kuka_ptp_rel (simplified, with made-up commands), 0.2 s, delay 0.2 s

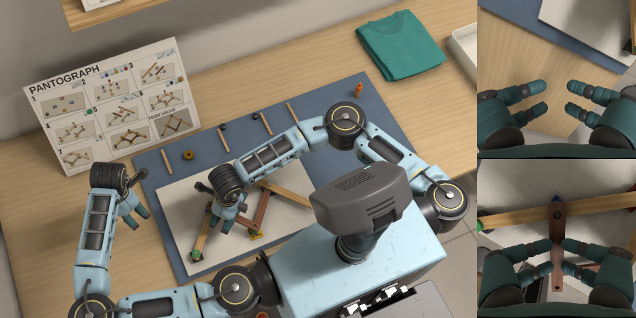R joints 87 -13 -99 83 -92 81 -35, 329 157 891, 0 0 -100, 66 -75 0, 9, tips 19 -12 109, 19 14 109, -19 13 109, -19 -12 109. L joints 91 84 -91 111 -90 90 -130, 415 399 958, 0 0 -100, -91 -41 -1, 24, tips 19 20 109, 19 -20 109, -19 -20 109, -19 20 109. Torso joints 689. Base. Camera -139 309 2242, 41 -16 -90, -39 -92 -1

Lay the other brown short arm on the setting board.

R: PTP_REL {A1 -0.05, A2 0.01, A3 -0.07, A4 -0.01, A5 -0.04, A6 -0.06, A7 -0.01}
R: GRIP(0.0)
L: GRIP(24.4)
